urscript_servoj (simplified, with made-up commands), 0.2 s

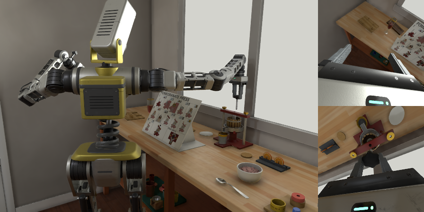R joints 70 80 -40 48 -115 108 -146, 323 -702 283, 1 -2 -100, 96 29 1, 42. L joints 56 48 -21 112 -108 87 7, 515 214 380, 63 -44 -64, -58 -82 0, 110. Torso joints 457. Base. Camera -1103 -179 551, 97 -5 -22, -5 -100 0
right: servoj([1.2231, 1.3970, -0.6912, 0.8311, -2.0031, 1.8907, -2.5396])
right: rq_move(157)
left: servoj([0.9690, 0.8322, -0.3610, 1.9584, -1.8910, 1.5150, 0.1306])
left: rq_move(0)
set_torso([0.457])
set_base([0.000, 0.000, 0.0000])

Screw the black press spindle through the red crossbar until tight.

right: servoj([1.2776, 1.3498, -0.6971, 0.7378, -2.0739, 1.8992, -2.5813])
right: rq_move(182)
left: servoj([0.9686, 0.8328, -0.3602, 1.9596, -1.8903, 1.5152, 0.1310])
set_base([0.000, 0.000, -0.0004])
